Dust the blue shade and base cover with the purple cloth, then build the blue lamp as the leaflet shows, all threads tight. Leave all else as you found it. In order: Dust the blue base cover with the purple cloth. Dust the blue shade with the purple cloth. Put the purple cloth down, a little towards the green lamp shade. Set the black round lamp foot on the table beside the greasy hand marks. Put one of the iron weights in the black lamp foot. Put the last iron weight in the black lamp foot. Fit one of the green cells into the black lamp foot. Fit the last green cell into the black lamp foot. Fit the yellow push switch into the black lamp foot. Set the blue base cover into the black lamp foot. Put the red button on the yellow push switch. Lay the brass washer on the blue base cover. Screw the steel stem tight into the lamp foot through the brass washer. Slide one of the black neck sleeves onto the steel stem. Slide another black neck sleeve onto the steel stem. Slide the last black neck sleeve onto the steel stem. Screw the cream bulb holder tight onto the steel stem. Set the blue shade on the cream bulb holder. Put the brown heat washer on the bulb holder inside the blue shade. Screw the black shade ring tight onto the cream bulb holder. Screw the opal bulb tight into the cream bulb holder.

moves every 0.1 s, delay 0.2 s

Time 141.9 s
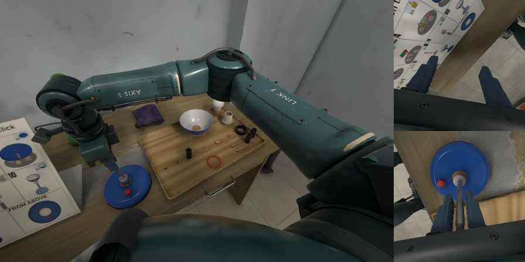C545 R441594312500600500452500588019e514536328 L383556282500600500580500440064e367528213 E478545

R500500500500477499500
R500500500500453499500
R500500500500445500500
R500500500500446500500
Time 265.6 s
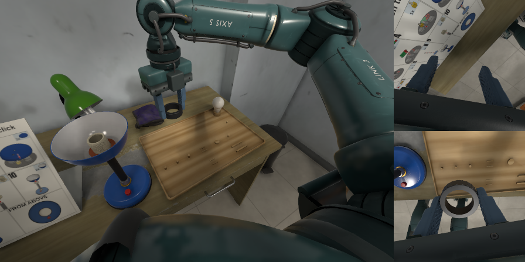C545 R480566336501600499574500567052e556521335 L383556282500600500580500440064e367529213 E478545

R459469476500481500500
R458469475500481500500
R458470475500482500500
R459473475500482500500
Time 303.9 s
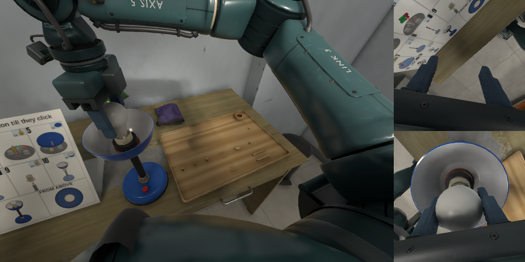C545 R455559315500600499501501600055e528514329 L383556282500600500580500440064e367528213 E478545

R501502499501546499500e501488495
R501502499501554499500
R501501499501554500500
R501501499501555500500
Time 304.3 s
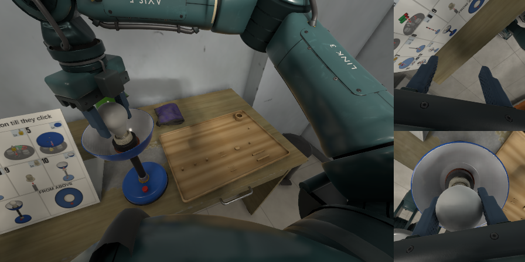C545 R455559315500600499544501590055e528511328 L383555282500600500580500440064e367528213 E478545

R501501499501555499500e501486493
R501501499501555499500
R501501499501555499500
R501501499501555499500e499486492
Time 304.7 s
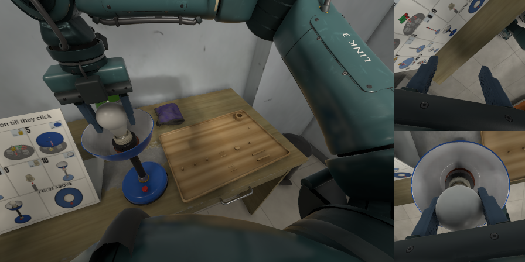C545 R455559315500600500596500529055e529506326 L383555282500600500580500440064e367528213 E478545

R500501499500554499500
R500501499500554500500e499485490
R500501499500555500500
R500501499500554500500
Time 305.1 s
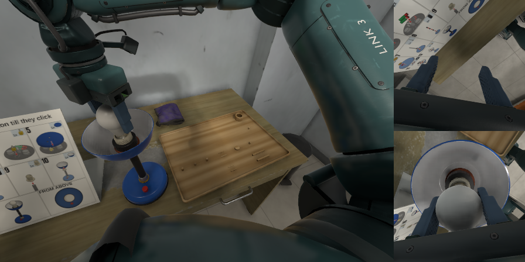C545 R455559315500600500586500449055e529501323 L383555282500600500580500440064e367528213 E478545

R500501499500554500500
R500501499500554500500e498484487
R500501499501554501500
R500501499501554501500
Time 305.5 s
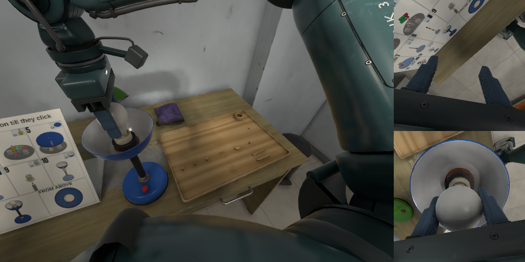C545 R455559315501600500519500402055e529495319 L383555282500600500580500440064e367528213 E478545

R500501500501554500500
R500501500501553500500e495485482
R500501500501554500500
R500501500501554500500
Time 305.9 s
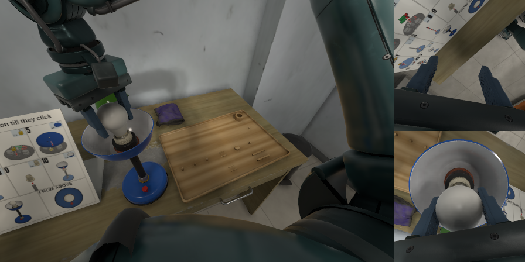C545 R455559315500600500441500419055e528488313 L383555282500600500580500440064e367528213 E478545

R501501500501555500500
R501501500501554500500e493486478
R501501500500554500500
R501501500500553500500e495493488
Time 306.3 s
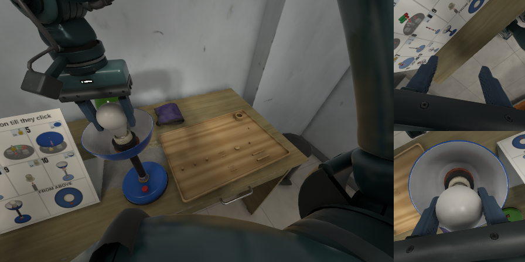C545 R455559315500600500401500490055e526482305 L383555282500600500580500440064e367528214 E478545

R501501500501554500500e499498496
R501501500501554501500e501500500
R501501500500550501511
R500501500500531501500
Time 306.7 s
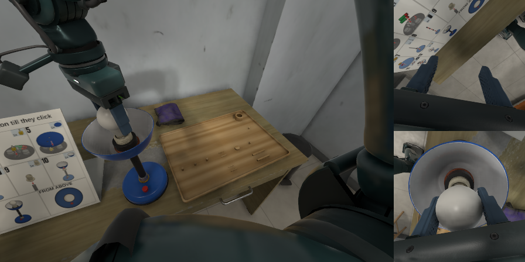C545 R455559315501600500425500566055e524479299 L383555282500600500580500440064e367528214 E478545

R500500500501510501500
hold
hold
R499499500500500500500
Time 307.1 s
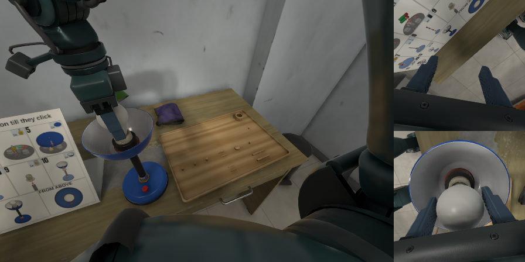C545 R455560315501600500455500589066e523478297 L383555282500600500580500440064e367528214 E478545

hold
R500500500
hold
R500500500500496500500
R500500500500477500500
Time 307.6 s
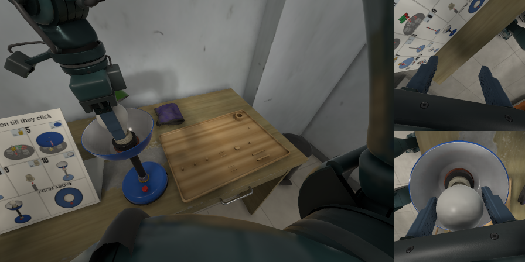C545 R455560315500600500455500589066e523478297 L383555282500600500580500440064e367528214 E478545

R500500500500457500500
R500501500499448500500
R500501500499446500500
R500500500500446500500
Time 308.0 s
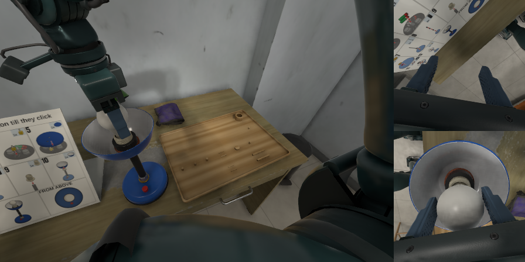C545 R455560315500600501427500569066e525480301 L383555282500600500580500440064e367528214 E478545

R500500500501446499500
R500500500500447499500
R500500500500446500500
R500500501500446500500e504513514
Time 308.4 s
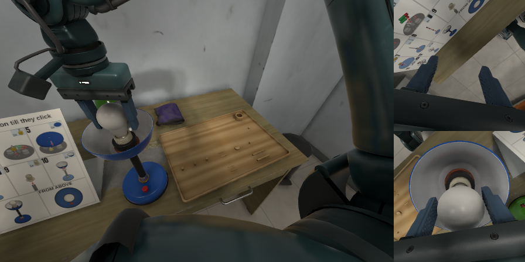C545 R455560315500600500400500493066e528486311 L383555282500600500580500440064e367528213 E478545

R500500500500446500500
R500500500500445499500
R500501500500446499500
R500500500500446500500e501513510
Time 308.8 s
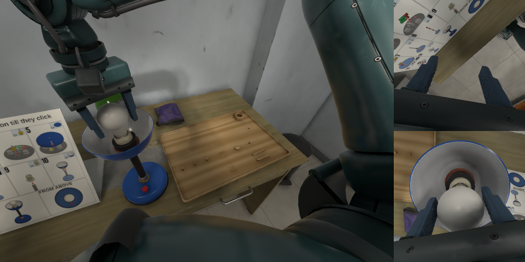C545 R455560315500600500438500422066e529493317 L383555282500600500580500440064e367528214 E478545

R500500500500447500500
R500500500500447499500
R500500500500446499500
R500500500500446500500e500511507
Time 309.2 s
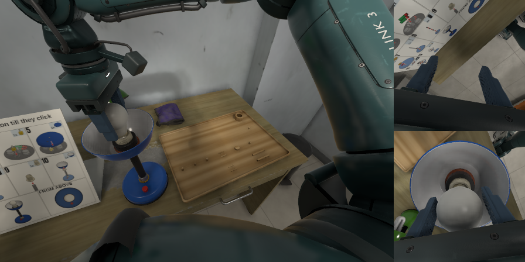C545 R455560315500600500516500401066e530499322 L383555282500600500580500440064e367528213 E478545

R500500499500445500500
R500500500500446499500
R500501500500446499500
R500501500500447499500e499510504
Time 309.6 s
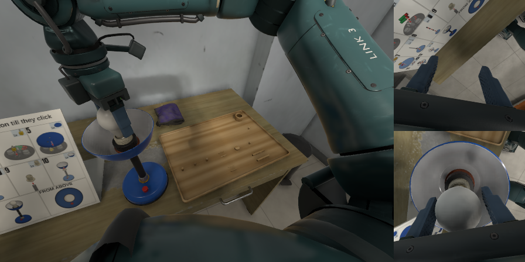C545 R455560315500600501584501445066e529505326 L383555282500600500580500440064e367528213 E478545

R500500500500447500500
R500499500499446500500
R500500500500446499500
R500500500500446499500e498507502
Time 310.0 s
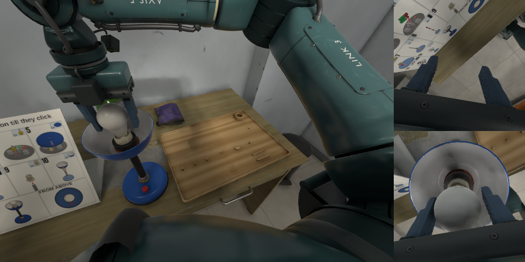C545 R455560315500600500597500525066e529510328 L383555282500600500580500440064e367528213 E478545

R500500500500450500500
R500500500500469500500
R500501500500490500494
R500500500500499500500
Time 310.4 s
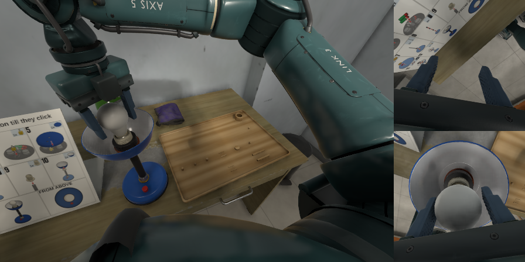C545 R455560315500600500549500587066e528514330 L383555282500600500580500440064e367528214 E478545

R500500500500500500494
R500500500500500500494
hold
R500500500500501500494
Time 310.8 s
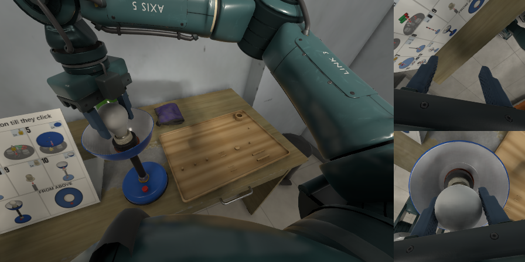C545 R455560315500600500541500591058e528515330 L383555282500600500580500440064e367528214 E478545

hold
hold
hold
hold
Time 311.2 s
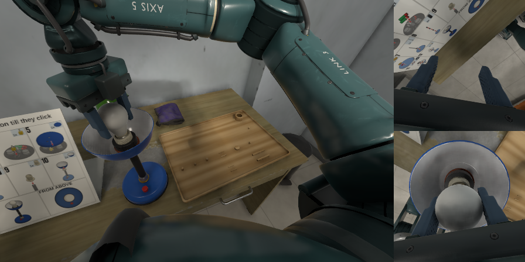C545 R455560315500600500541500591055e528515330 L383555282500600500580500440064e367528214 E478545

R500500501500523500500
R500500500500546500500
R500500501500553500500
R500500501500554500500e500487495
R500500501501554500500
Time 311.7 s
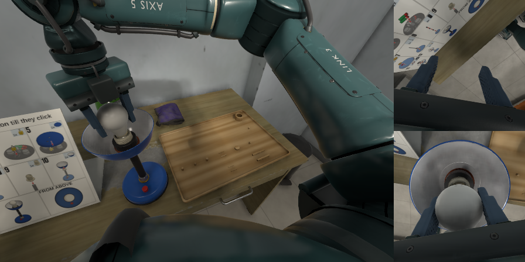C545 R455560315500600500576500564055e528513329 L383555282500600500580500440064e367528214 E478545

R500500501501554500500
R500500501500553500500
R500500501500554501500
R501500502500555501500e502485493
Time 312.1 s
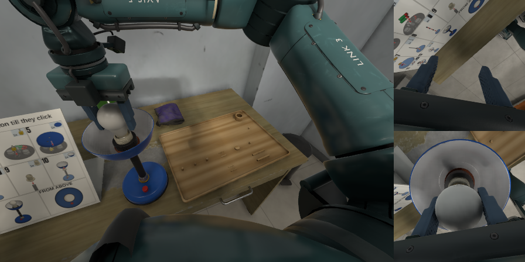C545 R455560315500600500599500488055e529509327 L383555282500600500580500440064e367528214 E478545

R501500502500555501500
R500500501501554501500
R500500501501554500500
R501500501501554500500
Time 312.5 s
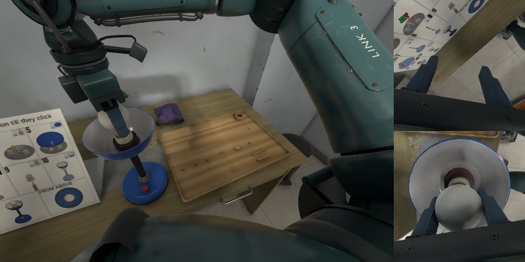C545 R455560315500600499558499418055e529503325 L383555282500600500580500440064e367528214 E478545

R501500501501554501500e501484490
R501500501501554500500
R501500500501553500500
R502500500501554500500
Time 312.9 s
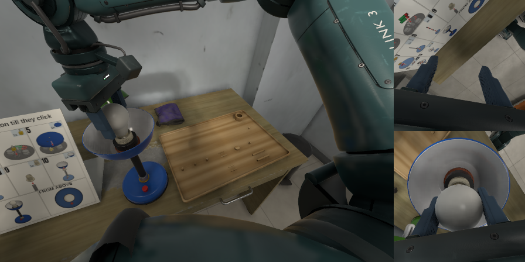C545 R455560315500600499479499402055e529498321 L383555282500600500580500440064e367528213 E478545

R502500500501554500500e498483485
R502500500501554499500
R501500499501554499500
R501500499500555500500
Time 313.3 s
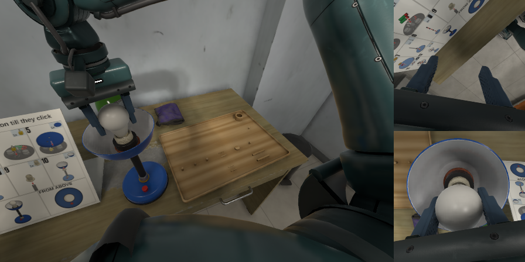C545 R455560316499600500414499449055e529491316 L383555282500600500580500440064e367528213 E478545

R502500499500554500500
R501500499500553500500e494484480
R501500499500554500500
R501500498500555500500
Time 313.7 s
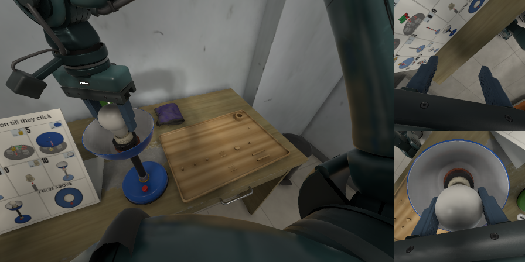C545 R455560316500600500404500529055e528485310 L383555282500600500580500440064e367528213 E478545

R500500498500550500511
R500500499500531500500
R500500500500510500500
hold
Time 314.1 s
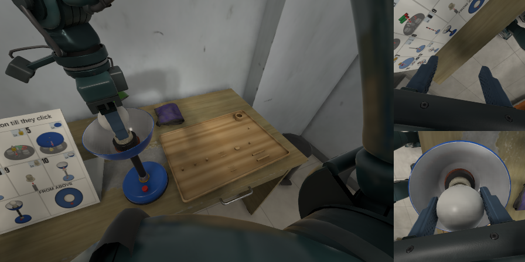C545 R455561315500600500451500587066e524479301 L383555282500600500580500440064e367528213 E478545

R500500500500500500500
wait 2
R500500500500475500500
R500500500501451500500
R500500501500443500500
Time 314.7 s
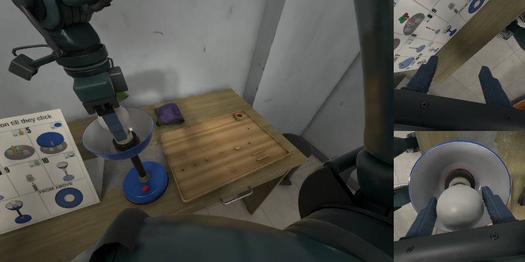C545 R455561315500600500454500589066e524479300 L383555282500600500580500440064e367528213 E478545

R500500500500443499500
R500500501500443499500e505514517
R500500500500443500500
R500500500500443500500
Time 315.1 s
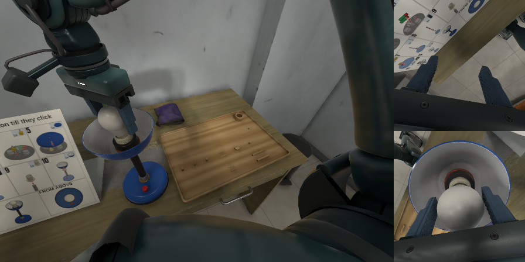C545 R455561315500600500404500527066e527485309 L383555282500600500580500440064e367528213 E478545

R500500500500443499500
R500501500500443499500
R500500500500447500500e502512511
R500500500500467500500
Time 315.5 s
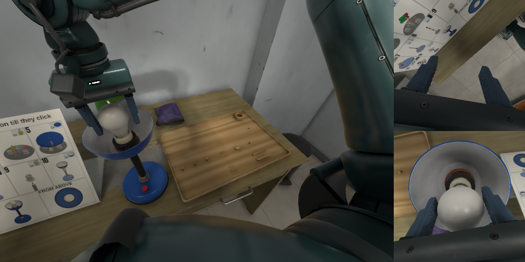C545 R455560315500600500417500444066e529491316 L383555282500600500580500440064e367528213 E478545

R500500500500488500494
hold
R500500500500501500494
hold
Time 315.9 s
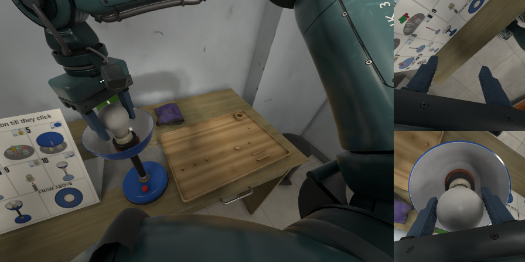C545 R455560316500600500456500410061e530495319 L383555282500600500580500440064e367528214 E478545

R500500500500500500494
hold
hold
hold
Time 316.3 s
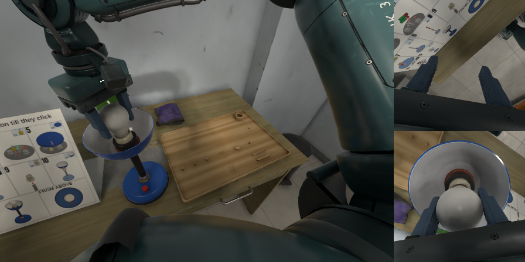C545 R455560315500600500456500410055e530495319 L383555282500600500580500440064e367528213 E478545

R500501500500510500500
R500504500500527500500
R500506501500539500500
R500507501500543500500
R500507501500543500500
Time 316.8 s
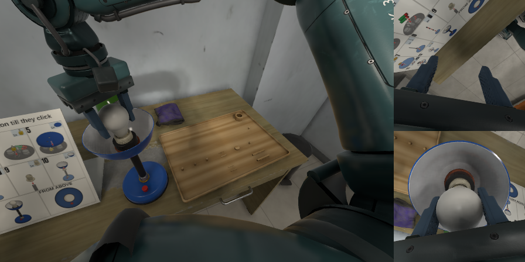C545 R455560315500600500439500420055e529494318 L383555282500600500580500440064e367528214 E478545

R500507501500543501500
R501506501500542501500
R501506501499543500500
R501506501499540500500
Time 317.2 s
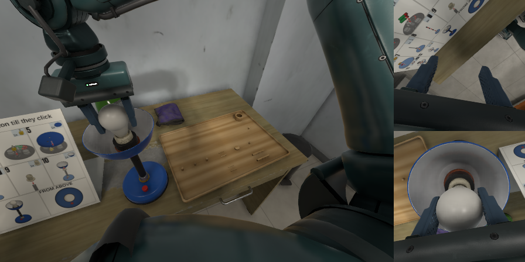C545 R455561316500600501404500473055e528489314 L383555282500600500580501440064e367528214 E478545

R501505501500533500500
R501506501500528500500
R501506501500526501500
R501506501500521500500
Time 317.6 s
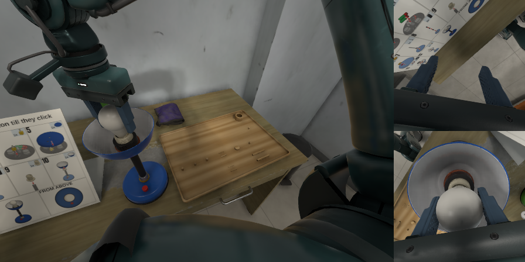C545 R455561315500600501405500531055e527485309 L383555282500600500580500440064e367528214 E478545

R502506501500511500500
hold
hold
hold
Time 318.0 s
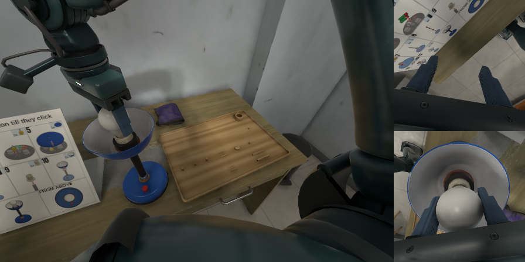C545 R455561315500600500417499556055e526483307 L383555282500600500580500440064e367528214 E478545

R502506501500504500500
R502506501500507500500
hold
hold
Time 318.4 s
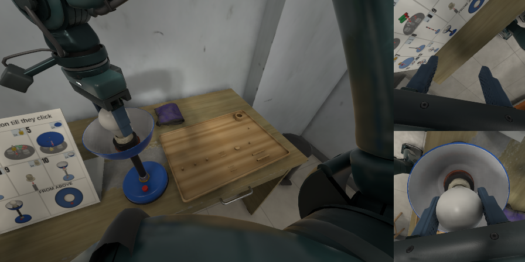C545 R455561315499600500419499559055e526483307 L383555282500600500580500440064e367528214 E478545

R502506501500503499500
R502506501500505499500
R502506501500507500500
R502506501500506500500
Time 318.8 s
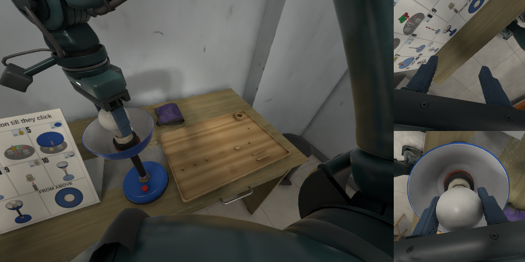C545 R455561315500600501420499561055e526483306 L383555282500600500580500440064e367528214 E478545

hold
hold
R501500500500500500500
R501500500500500499521
hold
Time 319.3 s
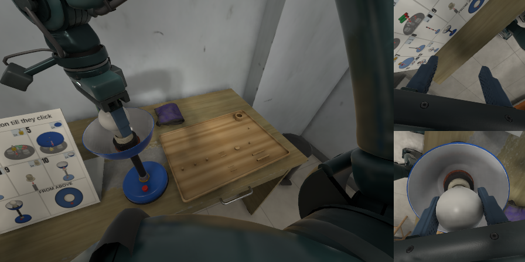C545 R455561316499600501423499564055e526482306 L383555282500600500580500440064e367528214 E478545

hold
hold
R500498500
R500485500
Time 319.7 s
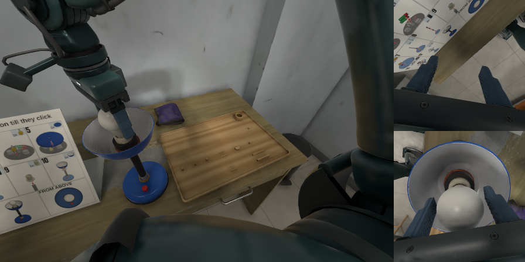C545 R455561315500600501423500564076e526482306 L383555282500600500580500440064e367528214 E478545

R501469500
R504455501
R511451504
R530467511
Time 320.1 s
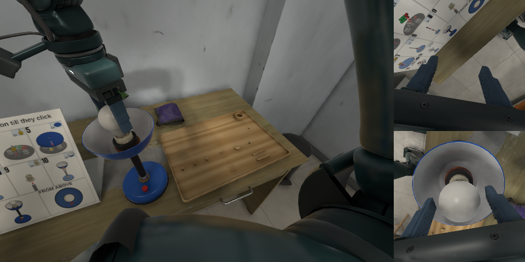C545 R455554316500600501423500564076e528481304 L383555282500600500580500440064e367528213 E478545

R547490516
R556504519
R557509519e554508513
R556510519e553514514
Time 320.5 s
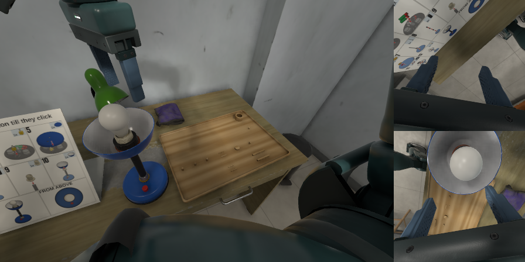C545 R468540320500600501423499564076e541477304 L383555282500600500580500440064e367528214 E478545

R556511520499500499500e553521515
R556511519e552524511
R555511519e551529508
R555510519e550530503
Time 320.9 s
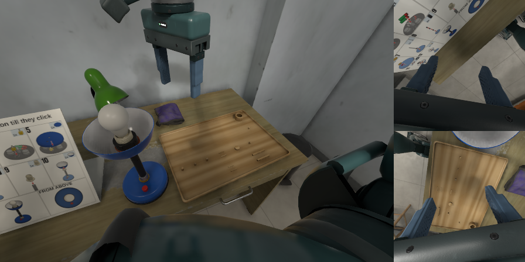C545 R493544328500600500423500564076e566483310 L383555282500600500580500440064e367528213 E478545

R556510520e548533500
R557510520e545536497
R556511520
R553510518
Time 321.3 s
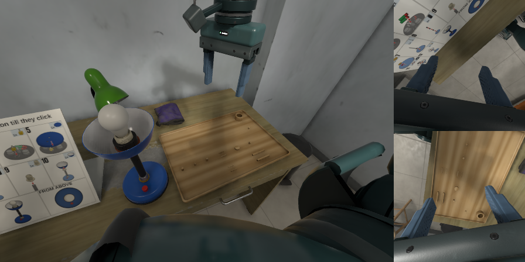C545 R517549337500600500423500564076e588496311 L383555282500600500580500440064e367528213 E478545

R550508517
R539506514
R525505509
R515503506
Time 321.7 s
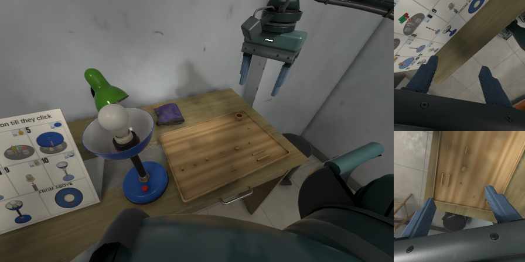C545 R541553345500600500423500564076e605511307 L383555282500600500580500440064e367528213 E478545

R511501504
R506500503
R501500501
hold
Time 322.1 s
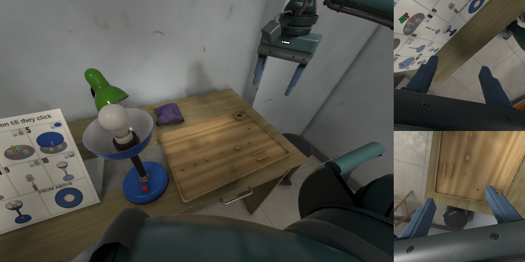C545 R550555348500600500423500564076e609516305 L383555282500600500580500440064e367528213 E478545

hold
hold
hold
hold
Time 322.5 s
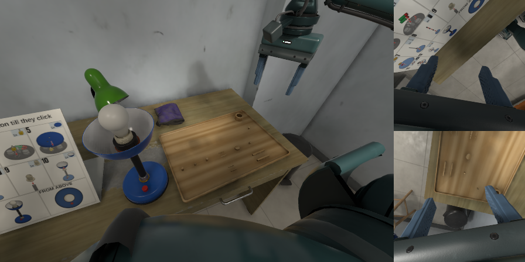C545 R550555348500600500423500564076e609516305 L383555282500600500580500440064e367528213 E478545

hold
hold
hold
hold
